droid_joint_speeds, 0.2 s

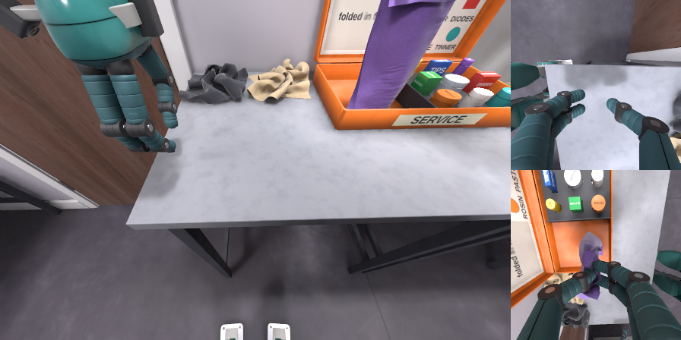R joints 112 65 -101 92 -68 77 42, 499 -237 209, 1 0 -100, -100 -2 -1, 0, tips 0 -7 144, 12 5 145, -12 6 145. L joints 106 52 -109 119 -88 58 84, 365 121 69, 0 0 -100, 100 -1 0, 30, tips 0 24 145, 12 -23 147, -12 -23 147. Torso joints 485. Base. Head 0 52. Camera 183 0 214, 61 0 -79, 0 -100 0

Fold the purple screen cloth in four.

[-0.12, -0.19, 0.01, -0.33, -0.01, -0.03, -0.15, 1.00, 0.000, 0.000, 0.000, 0.000, 0.000, 0.000, 0.000, 0.000, 0.000, 0.00, 0.00, 0.00, 0.00, 0.00, 0.00, 0.00, 0.76, 0.000, 0.000, 0.000, 0.000, 0.000, 0.000, 0.000, 0.000, 0.000, 0.000, 0.000, 0.000, 0.00, 0.00, 0.00]
